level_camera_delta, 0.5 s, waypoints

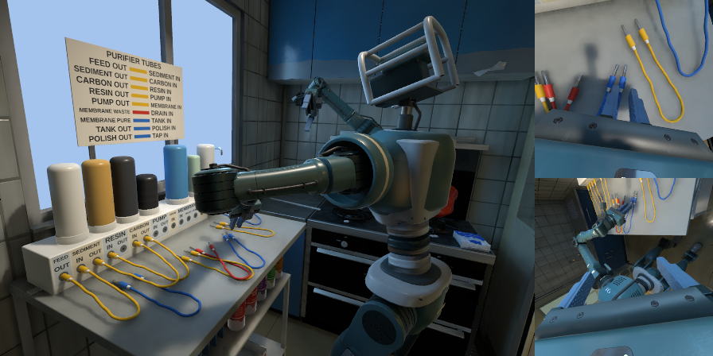R 159 -7 1117, -28 69 -67, 23 72 65, 110. L -98 369 878, -30 86 41, 81 0 59, 18. Base. Camera 431, 1 22 98, 100 -4 0

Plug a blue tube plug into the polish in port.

L489546515498500498500 B500500500
